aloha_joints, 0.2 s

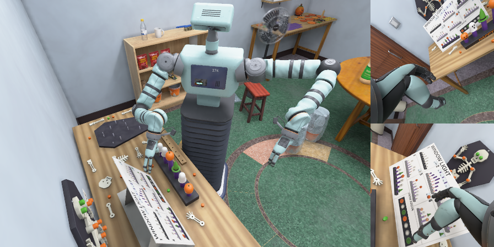R joints 39 28 -25 106 57 -118 86, 525 -172 221, 0 -1 -100, 99 -14 0, 81, tips 13 -11 103, 20 89 104, 5 89 105. L joints 59 101 -74 122 89 -36 27, 416 348 251, 0 -1 -100, -91 42 0, 45, tips 13 -10 104, 20 -68 106, 5 -68 105. Torso joints 332. Base. Camera 1067 116 957, -74 -18 -65, -23 97 -2
[1.023, 1.761, -1.283, 2.124, 1.561, -0.621, 0.479, 0.56, 0.013, -0.010, 0.104, 0.020, -0.068, 0.106, 0.005, -0.068, 0.105, 0.680, 0.497, -0.445, 1.842, 0.995, -2.059, 1.497, 1.00, 0.013, -0.011, 0.103, 0.020, 0.089, 0.104, 0.005, 0.089, 0.105, 0.332, 0.000, 0.000, 0.000]

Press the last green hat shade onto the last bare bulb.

done
